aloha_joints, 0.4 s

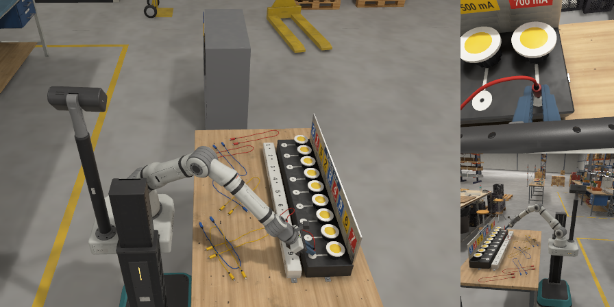R joints 118 47 81 65 23 -85, -238 -719 108, 1 -72 -70, -100 -2 0, 12. Torso joints 550. Base. Camera -1344 -327 1480, 79 -4 -62, -4 -100 1
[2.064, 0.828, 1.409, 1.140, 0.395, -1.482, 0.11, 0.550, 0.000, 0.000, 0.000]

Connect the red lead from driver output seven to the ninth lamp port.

[2.064, 0.858, 1.407, 1.200, 0.384, -1.546, 0.00, 0.550, 0.000, 0.000, 0.000]
